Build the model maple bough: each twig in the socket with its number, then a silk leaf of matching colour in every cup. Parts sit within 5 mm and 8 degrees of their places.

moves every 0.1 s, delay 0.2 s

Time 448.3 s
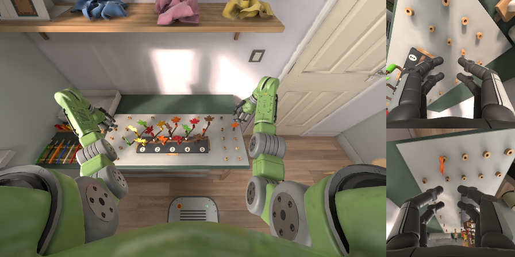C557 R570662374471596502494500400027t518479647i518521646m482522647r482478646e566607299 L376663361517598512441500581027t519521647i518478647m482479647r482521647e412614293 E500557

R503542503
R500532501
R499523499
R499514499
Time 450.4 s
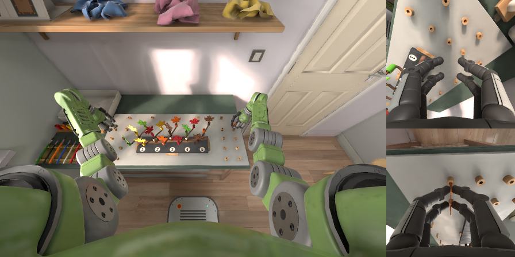C557 R574688378474597500500500400000t518493647i518509647m482507647r482489646e568611305 L376662361517598512441500581027t519521647i518478647m482479647r482521647e412614293 E500557

R500491499t500506498i500493497m500494498r500505498
R500485499t500510496i500488495m500489495r500509496
R501481498i500488495
R497479493r500509496
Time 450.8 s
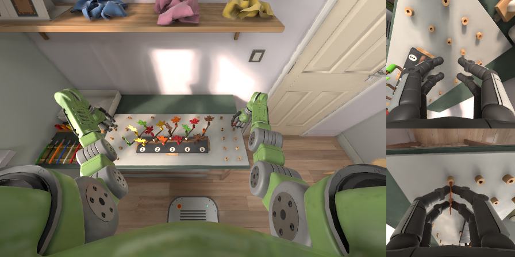C557 R573687378474597500500500400000t518494647i518508647m482506647r482491647e568610305 L376662361517598512441500581027t519521647i518478647m482479647r482521647e412614293 E500557

R491477484500502501500t500507497
R482473476500503501500
R476469470500505501500
R470467467500506502500
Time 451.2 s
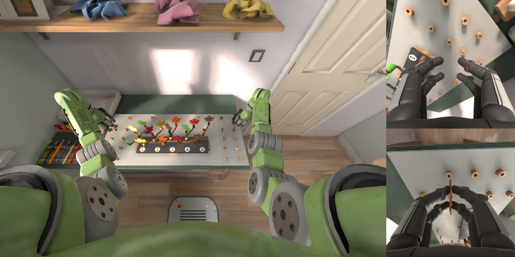C557 R572679376474597501499501400000t518495647i518508647m482505647r482491646e566612301 L376662361517598512441500581027t519521647i518478647m482479647r482521647e412614293 E500557

R468467467499507503500
R466467470499507503500
R464467473499507503500
R462467476499508503500
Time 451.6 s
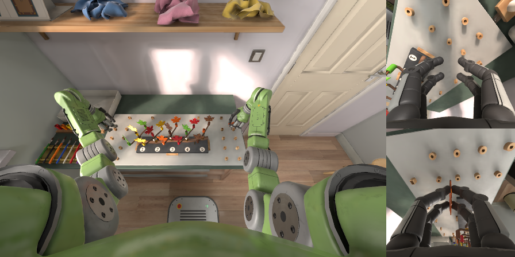C557 R561666364473596504490502401000t518495647i518508647m482505647r482491646e560616287 L376662361517598512441500581027t519521647i518478647m482479647r482521647e412614293 E500557

R460467479499508503500
R459468482500508503500
R457468484500507503500
R457469487499506503500
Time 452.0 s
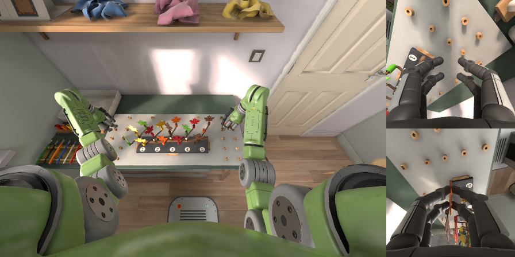C557 R545652354471595508479501402000t518495647i518508647m482505647r482491646e554616276 L376663361517598512442500581027t519521647i518478647m482479647r482521647e412614293 E500557

R456470490499506503500
R460474494499505503500
R466479496500504502500
R475487498500502502500
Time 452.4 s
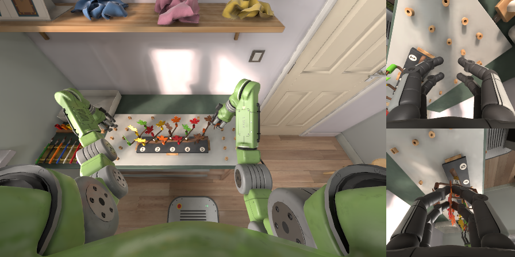C557 R527639349468594511469501405000t518495647i518508647m482505647r482491646e549614273 L376663361517598512441500581027t519521647i518478647m482479647r482521647e412614293 E500557

R486498498
R495505499
hold
R501501499
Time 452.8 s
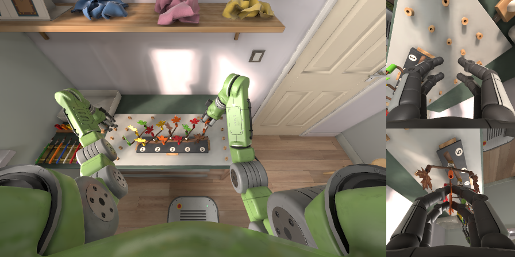C557 R516634348467594512466500406000t518495647i518508647m482505647r482491646e546613274 L376663361517598512441500581027t519521647i518478647m482479647r482521647e413614293 E500557

hold
hold
hold
R501504499499500500500
R501508499
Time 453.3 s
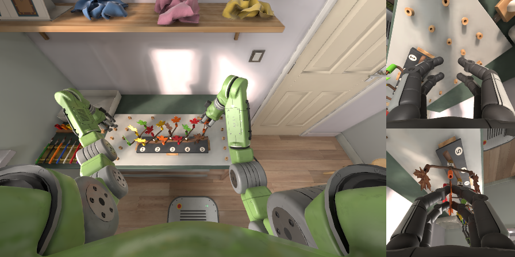C557 R515635348467594512466500406000t518495647i518508647m482505647r482491646e545614274 L376663361517598512441500581027t519521647i518478647m482479647r482521647e412614293 E500557

R501509499500500501500
R502508499
R503508498501500502500e502504495 Le500500501
R503508497501500503500e503505494
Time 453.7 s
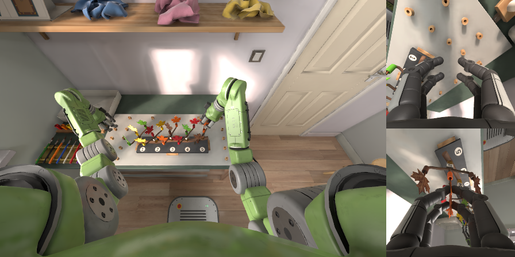C557 R515638348466593511466499406000t518495647i518508647m482505647r482491646e545616274 L376663361517598512441500581027t519521647i518478647m482479647r482521647e412614293 E500557

R503508497502500504500e503507494
R503508498502500503500e502509496
R502506499501500503500
R502505499501500502500
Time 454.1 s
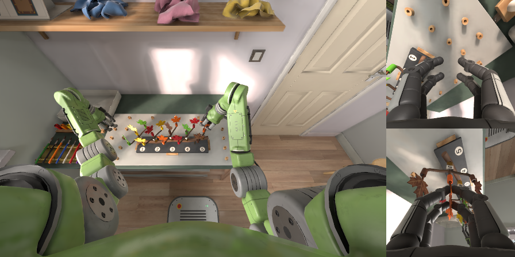C557 R516641348462592513466499406000t518495647i518508647m482505647r482491646e546617272 L376662361517598512441500581027t519521647i518478647m482479647r482521647e412613293 E500557

R501503499
hold
hold
hold
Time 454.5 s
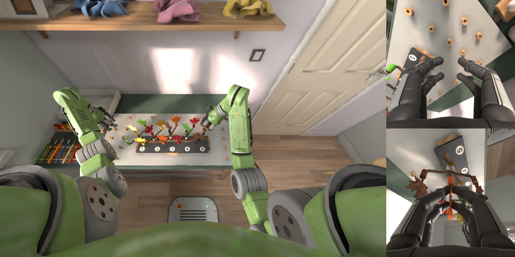C557 R516642348461591514466500406000t518495647i518508647m482505647r482491646e547619270 L376661361517598512441500581027t519521647i518478647m482479647r482521647e412613293 E500557

hold
hold
Rt500505498i500492497m500493497r500507497
Rt500502499i500497499m500498499r500502499
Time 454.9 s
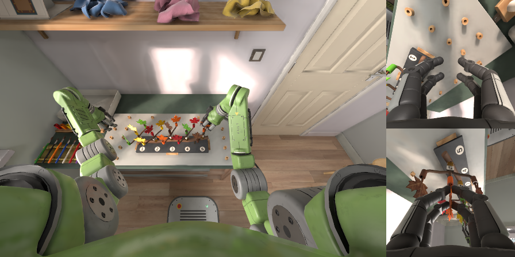C557 R516642348461591514466500406000t518495647i518508647m482505647r482491646e547619270 L376661361517598512441500581027t519521647i518478647m482479647r482521647e412613293 E500557

Rt500499500i500501500m500501500r500499500
Rt500499500i500501500m500501500r500499500
Rt500498500i500502500m500502500r500498500
Rt500498500i500502500m500502500r500498500
